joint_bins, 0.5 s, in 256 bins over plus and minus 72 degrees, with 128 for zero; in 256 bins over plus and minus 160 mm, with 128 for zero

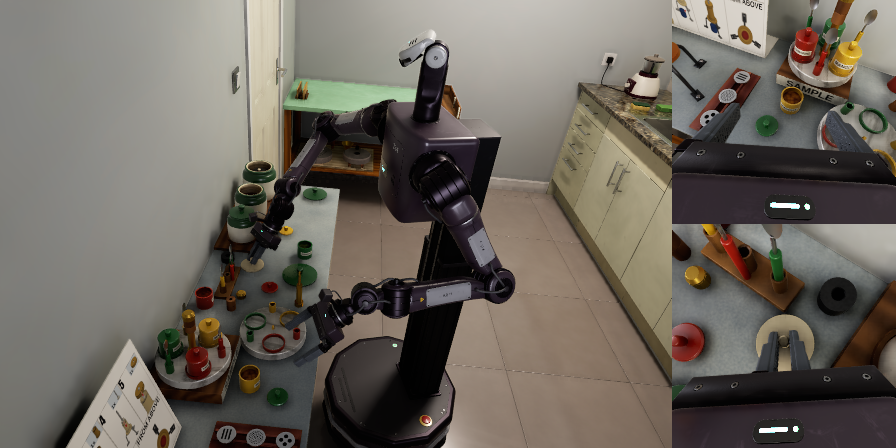R joints 51 55 -92 97 -18 -26 -97, 520 -189 788, 52 24 -82, 42 -91 0, 13. L joints -35 15 20 127 -22 -36 -150, 449 336 921, 82 4 -58, 5 -100 0, 110. Torso joints 780. Base. Camera 588 1168 1832, -21 -81 -55, -98 21 7

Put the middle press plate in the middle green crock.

131 133 133 139 119 120 139 18 128 128 128 128 128 128 128 255 128 128 128 128
